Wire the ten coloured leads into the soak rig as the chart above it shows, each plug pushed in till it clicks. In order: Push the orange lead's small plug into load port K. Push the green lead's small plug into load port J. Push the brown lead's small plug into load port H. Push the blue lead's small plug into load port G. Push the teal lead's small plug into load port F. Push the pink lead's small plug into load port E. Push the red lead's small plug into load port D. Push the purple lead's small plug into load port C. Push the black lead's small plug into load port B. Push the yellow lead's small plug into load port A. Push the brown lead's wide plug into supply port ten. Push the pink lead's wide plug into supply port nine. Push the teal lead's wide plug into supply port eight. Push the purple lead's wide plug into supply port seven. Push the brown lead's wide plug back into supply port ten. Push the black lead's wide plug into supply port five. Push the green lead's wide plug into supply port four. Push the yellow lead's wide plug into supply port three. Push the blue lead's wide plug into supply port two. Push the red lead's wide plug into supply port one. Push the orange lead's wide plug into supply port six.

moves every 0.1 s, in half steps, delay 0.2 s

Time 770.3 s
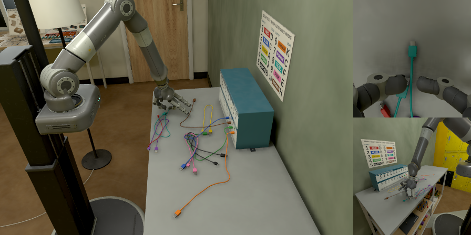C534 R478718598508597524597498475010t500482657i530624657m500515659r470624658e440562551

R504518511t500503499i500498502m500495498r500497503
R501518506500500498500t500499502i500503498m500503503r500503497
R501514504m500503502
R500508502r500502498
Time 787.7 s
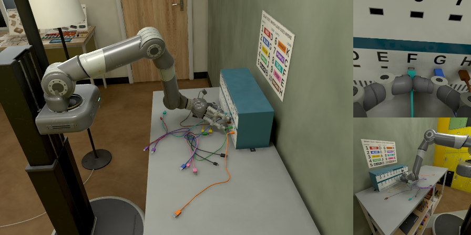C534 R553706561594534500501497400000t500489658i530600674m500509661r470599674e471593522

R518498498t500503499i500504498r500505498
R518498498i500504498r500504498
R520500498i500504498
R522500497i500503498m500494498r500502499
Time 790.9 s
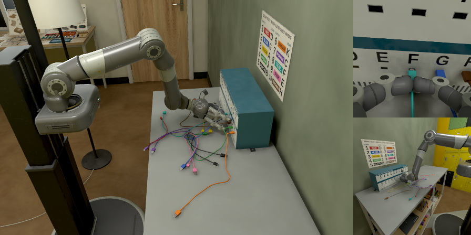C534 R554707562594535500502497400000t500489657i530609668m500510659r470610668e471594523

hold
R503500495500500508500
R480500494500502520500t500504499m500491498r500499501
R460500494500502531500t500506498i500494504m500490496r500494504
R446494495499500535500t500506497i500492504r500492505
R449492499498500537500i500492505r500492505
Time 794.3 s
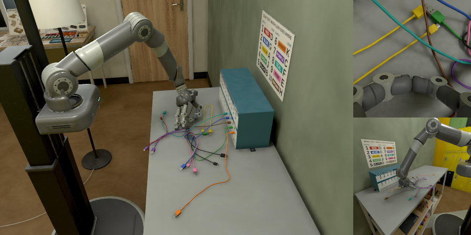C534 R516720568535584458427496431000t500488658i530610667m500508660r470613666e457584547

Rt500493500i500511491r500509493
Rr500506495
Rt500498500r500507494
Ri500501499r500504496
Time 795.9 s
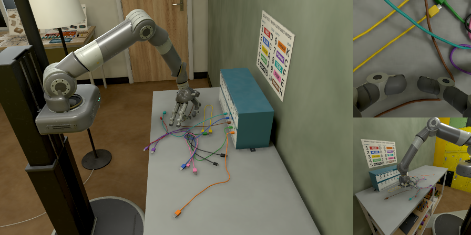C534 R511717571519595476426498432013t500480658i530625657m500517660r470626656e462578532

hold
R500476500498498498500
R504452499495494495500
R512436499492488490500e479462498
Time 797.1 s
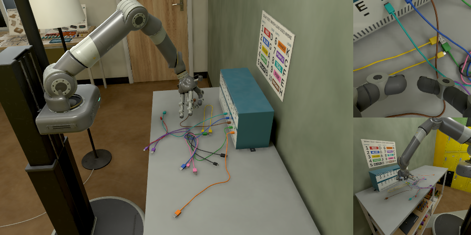C534 R523698569545584470448497415013t500480658i530625657m500517660r470625657e454567534

R534490487488476474500
R536490486490476473500
R536492488492476473500
R536492486492476473500e507512505
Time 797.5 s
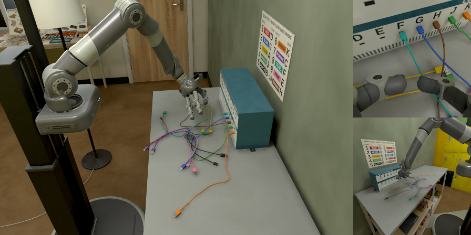C534 R531695566565571473464497407013t500480658i530625657m500517660r470625657e451566539

R538490486494476471500
R541492483496476470500
R537500484496474472500
R534518487496476474500
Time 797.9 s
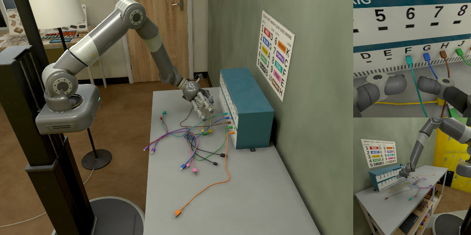C534 R540692564582554482481497402013t500480658i530625657m500517660r470625657e452568540

R524540489499480478500
R515548493501486485500
R505544495500492492500
R502526498
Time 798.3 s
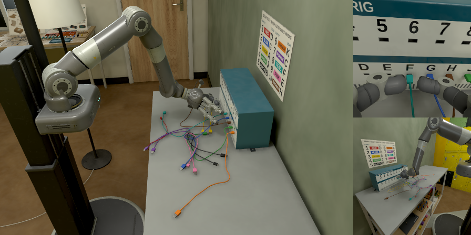C534 R548695561592538497498496400013t500480658i530625657m500517660r470625657e458577540

hold
hold
hold
hold
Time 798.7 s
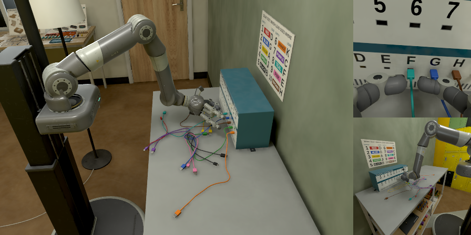C534 R549701561594535500501496400013t500480658i530625657m500517660r470625657e461583540

R506510499t500503500m500498500
R512518499t500502500i500498502m500497499r500498502
R514520499t500503500i500500501m500497500r500499500
R515514501t500501500i500499501m500498500r500499501
R510510500t500502499i500496503m500496498r500496504
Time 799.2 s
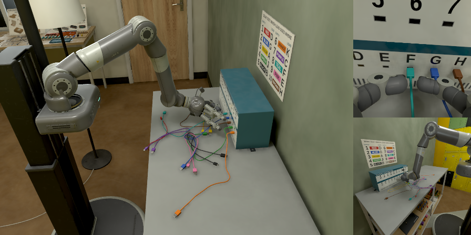C534 R550703561594535500501496400010t500482657i530625657m500516660r470625657e462586540

R506508501t500499500i500500499m500499500r500501499
R504504499t500502499i500501499m500497499r500498502
Rt500500501i500506495m500500501r500502498
R500500500t500502499i500503497m500497499r500497502
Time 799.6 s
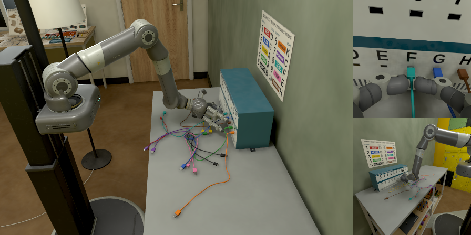C534 R552706561594535500501496400005t500483657i530618662m500512659r470622659e463589540

Rt500504501i500505495m500497501r500501499
Rm500496501
Rt500504501m500497501
Rt500504500m500496500
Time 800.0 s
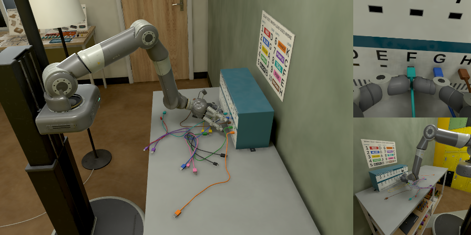C534 R553706561594535500501496400002t500485657i530622659m500510659r470618662e463589540

R500500502t500505500m500495500
R503500503m500495500
R505500503t500501499m500498499
R509498502t500503497i500497503m500495497r500500499
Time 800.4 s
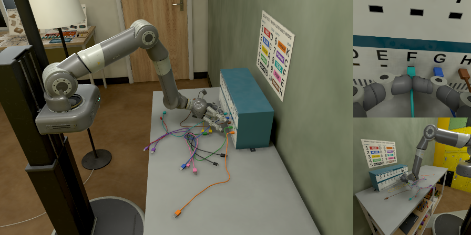C534 R552706561594535500501496400000t500488659i530624657m500508660r470622659e463589540

R511498502t500505497i500493505m500493496r500495504
R512500499500500498500t500505497i500493506r500492506
R514500497i500492506r500493505
R516498497i500492506r500495503
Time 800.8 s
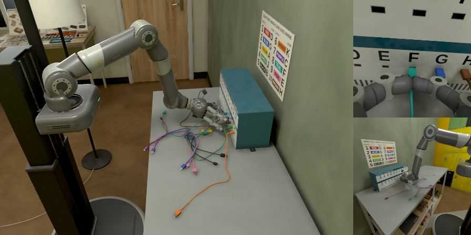C534 R553706562594535500501496400000t500489658i530622659m500508660r470619662e463589541

Ri500492505r500499501
Ri500492505r500501499
Ri500492505
Ri500492505
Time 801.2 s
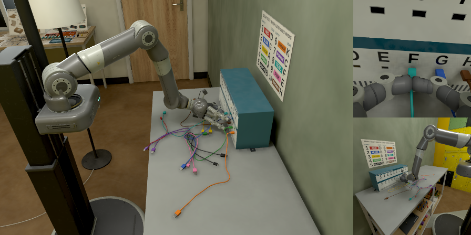C534 R553706562594534500501496400000t500489658i530612666m500508660r470606672e463590541

Ri500492504r500503498
Ri500492504
Ri500493504
R514498499
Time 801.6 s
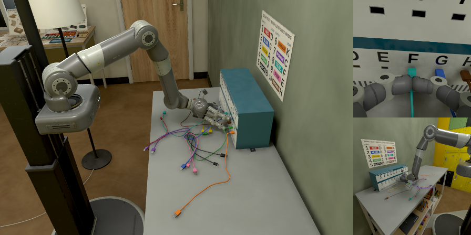C534 R553706562594534500501496400000t500489658i530602672m500508660r470604673e463590541

R516498497i500496502
R518498496
hold
R518496498
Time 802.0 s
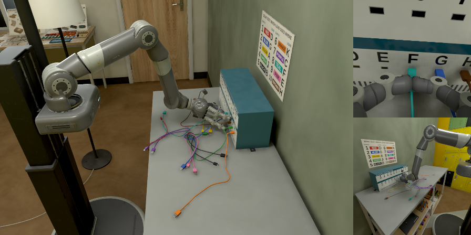C534 R553706562594534500501496400000t500489658i530598675m500508659r470605672e463590541

hold
hold
R512498497
R508498498r500504497
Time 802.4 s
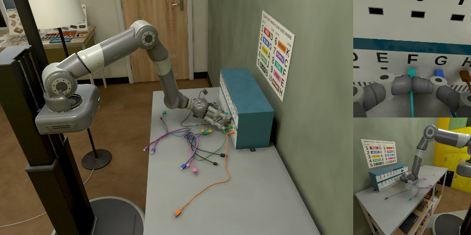C534 R554706561594535499501496400000t500488658i530597675m500507659r470605672e463590541

R503498497t500502498i500504498m500497498r500505496
R500498498t500497499i500513494m500504500r500513491
R498500498t500493500i500523486m500509500r500521484
R491500498500498502500t500493500i500520486m500510501
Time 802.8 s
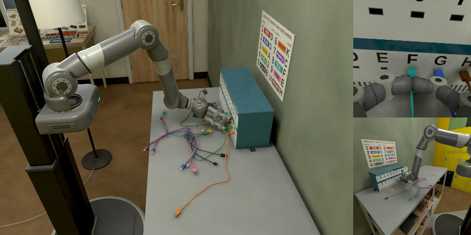C534 R553706561594534499501497400000t500488658i530597675m500507660r470605672e463589541

R477500499500500510500i500515488m500507501r500510492
R467498497500502520500i500508493r500503497
R460494496499500531500r500501499
R460492496499500535500r500502498
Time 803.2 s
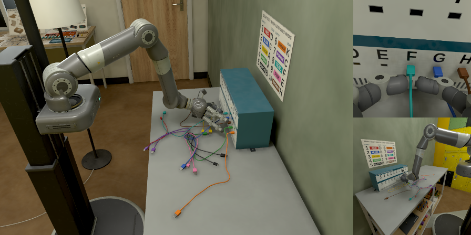C534 R551706561593537500501497400011t500482658i530621660m500516660r470624658e462587540

R465488497500502537500m500499500
R471482500500502539500r500503497
R475464499502504538500
R477448497508508537500
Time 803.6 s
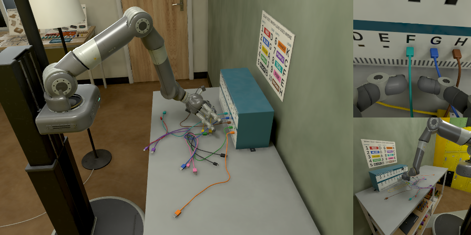C534 R542705560581558499501496400013t500481657i530625657m500517660r470622659e458573536

R478438494515514530500r500504496
R481436486519518522500
R482452475524522515500
R485470468526524509500
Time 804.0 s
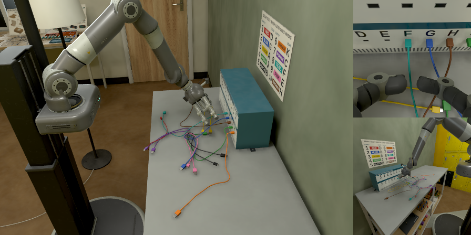C534 R536695559564577499495502400012t500481657i530625657m500516660r470622659e448558533

R486484462526526505500
R486490462525526503500
R483494461526526498500
R483498459526526496500
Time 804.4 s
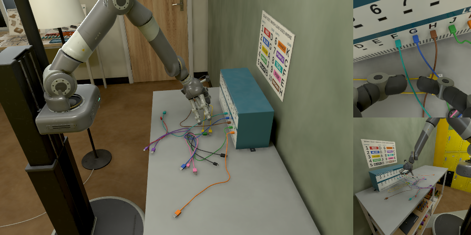C534 R533688553558581503476520405012t500481657i530625657m500516660r470622659e444549525

R485498458523526495500
R483498459522526495500
R481498459522528495500
R482500457519530494500
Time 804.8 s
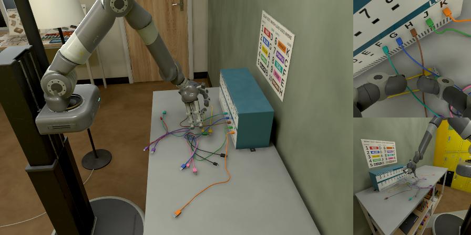C534 R529687544561579506459538417012t500481657i530625657m500516660r470622659e446547509

R482502453515532495500
R482504453511534496500
R480504455510536498500
R480506453508536500500
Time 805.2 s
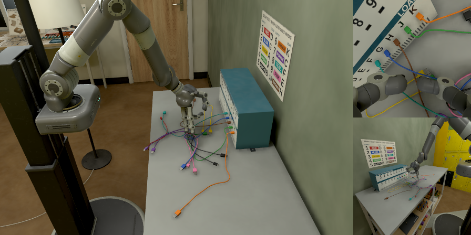C534 R525687534565576503443551436012t500481657i530625657m500516660r470622659e447547499

R482508453506536501500
R482510453503536503500
R482510455502534508500
R482512455502534510500
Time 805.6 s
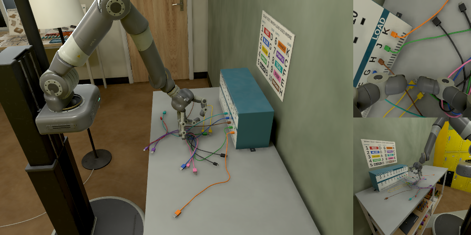C534 R521688524565576490429556457012t500481657i530625657m500516660r470622659e447547499

R482514455503534512500e501502506
R484518454501534516500e506506501
R486520456502532520500e510508498
R487522458503530522500e512512491
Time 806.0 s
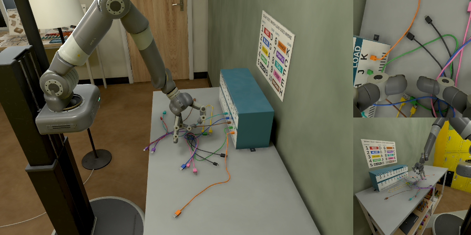C534 R516691513555580476417551479012t500481657i530625657m500516660r470622659e446546500

R487522460503528522500e516516480
R488524462503526524500
R490526463505526525500
R490530465508526527500
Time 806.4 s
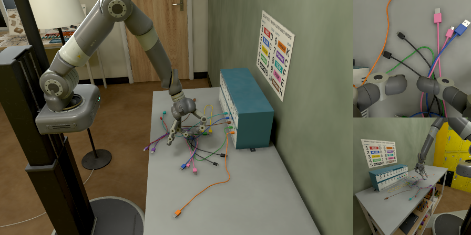C534 R513695504538587468408539498012t500481657i530625657m500516660r470622659e449549498

R491536467510526527500
R491542467512526526500
R494548471511524522500
R495554477511522520500
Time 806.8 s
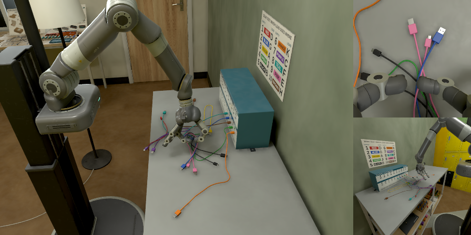C534 R510703496510594468404518521012t500481657i530625657m500516660r470622659e455556489

R497552486509516514500
R498542492506510509500
R499522496503506505500
hold
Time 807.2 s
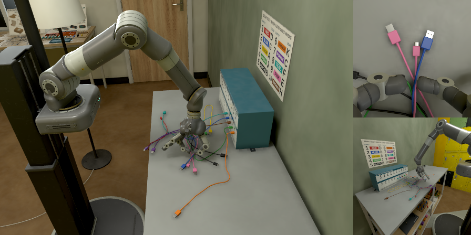C534 R508714491491596475407501537012t500481657i530625657m500516660r470622659e462568480

R500500500
hold
R498500498t500499500m500501500
R491504486500496500500
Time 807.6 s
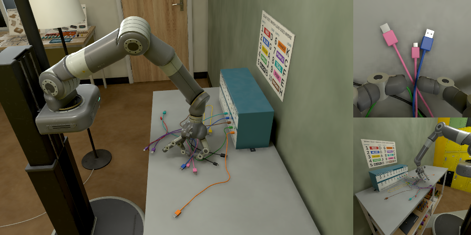C534 R508717490488597477408498540012t500481657i530625657m500516660r470622659e463572478

R482508473500494500500
R478508466500494500500
R479508468502494502500
R488514482
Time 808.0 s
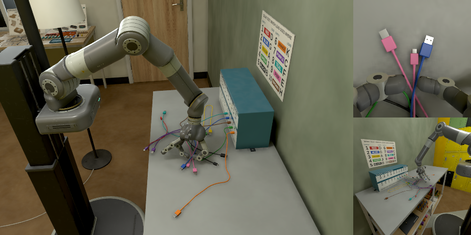C534 R506718487488597477407498538013t500480658i530625657m500517660r470622659e463571477

R497518495500498500500
R500516500
R500512500
hold
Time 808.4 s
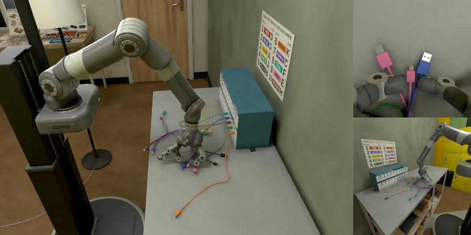C534 R503721483489597477406497535014t500480658i530625657m500517660r470622659e462572474

Rm500501501
Rt500504500m500497501r500503498
Rt500505500
Rm500496501
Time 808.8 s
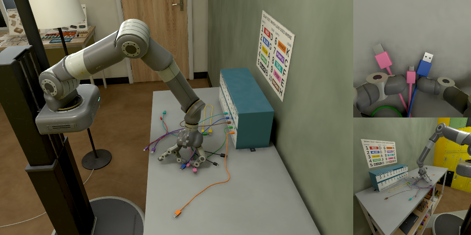C534 R503722483489597477406497534013t500480658i530625657m500517659r470622659e463573474

Rt500499500m500496501
Rm500496501
Rm500495500
Rm500495500
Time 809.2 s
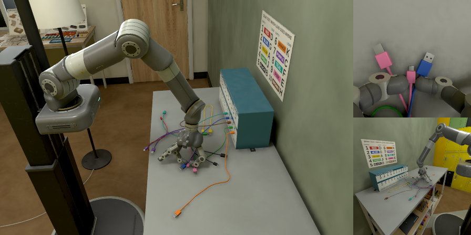C534 R503722483489597477406497534008t500482658i530625657m500513660r470624657e463573474

Rm500495500
Rt500501500m500499500
Rt500504499i500498502m500496498r500498502
Rt500505498i500494505m500495497r500494505
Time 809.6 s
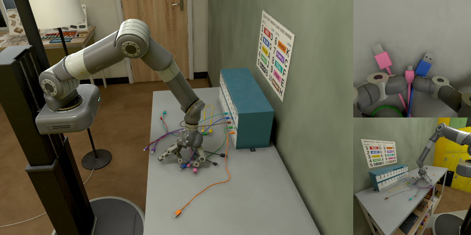C534 R503722483489597477406497534006t500481658i530625657m500510660r470625657e463573474

Ri500493506r500493506
Rt500505498i500492506m500494497r500492506
Ri500492506m500493496r500492506
Rt500506497i500492506m500492496r500492506
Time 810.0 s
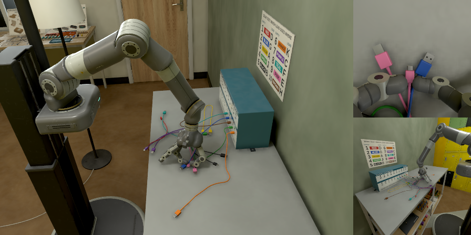C534 R503722483489597477406497534005t500481658i530619662m500510660r470620661e463573474

Ri500492505m500491495r500492506
Rt500507497i500492505
R499496494t500507496i500492505m500490494r500492506
R495484487i500492505
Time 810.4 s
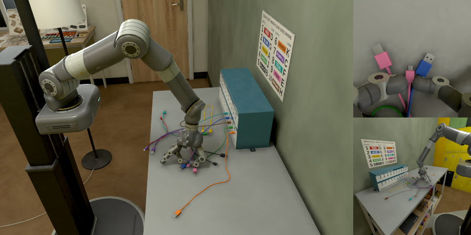C534 R503722483488597477406497534005t500482658i530609669m500510660r470617663e463573474

R490480472i500492504r500492505
R484486456t500506497i500493503m500491496r500492505e480484472
R480494445t500504498i500495502m500494497r500492505
R479502439i500501500m500495497r500493504
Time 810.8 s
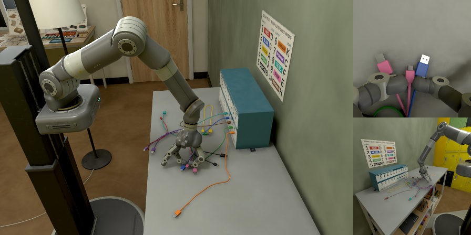C534 R502719478489597477406497534005t500482658i530599674m500510660r470608669e461570472

R480508445i500503499r500497502
R484512454i500504498
R487514466r500500499
R488518474i500501499m500494497r500499500
